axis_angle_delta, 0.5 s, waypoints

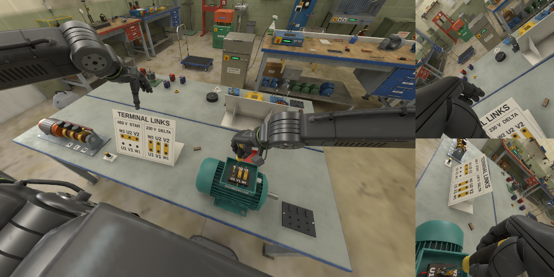R 418 10 401, 3 -8 -100, 51 86 -5, 21, tips 14 22 105, 19 52 105, 4 59 105, -10 50 102, -23 53 91. L 442 371 527, 0 0 -100, -98 -21 0, 81, tips 13 10 103, 18 -89 104, 3 -90 105, -11 -90 102, -24 -88 86. Base. Camera 124 28 802, 61 21 -76, 33 -94 0

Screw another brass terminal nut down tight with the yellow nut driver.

right position: 0.9 0.4 -0.3; rotation: 0.00 -0.01 -1.00 66.3; gripper: 0.7; thumb: 0.2 2.8 -1.1; index: -0.2 -1.4 -0.5; middle: 0.0 -1.1 -0.3; ring: 0.0 -0.3 -0.1; little: 0.0 -0.1 0.0
left position: 0.1 -0.1 0.0; rotation: 1.00 -0.07 -0.07 0.1
base: 0.0 0.0 0.0
